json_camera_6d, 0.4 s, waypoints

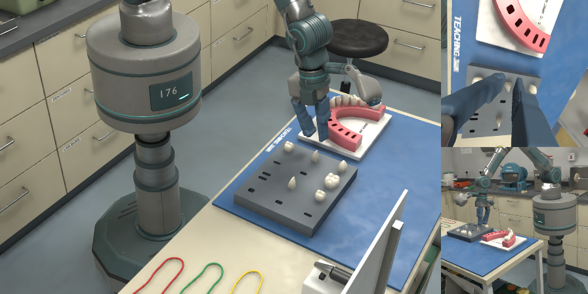R 236 -30 1327, 19 85 49, 79 16 -59, 19. Base. Camera 1767, 0 -79 -61
{"arm": {"position": [0.236, -0.030, 1.327], "rotation": [0.581, -0.505, 0.639, 0.791, 0.162, -0.591], "gripper": 0.019}, "base": [0.000, 0.000, 0.000]}

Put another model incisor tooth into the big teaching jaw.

{"arm": {"position": [0.225, 0.001, 1.308], "rotation": [0.561, -0.512, 0.651, 0.806, 0.155, -0.572], "gripper": 0.019}, "base": [0.000, 0.000, 0.000]}
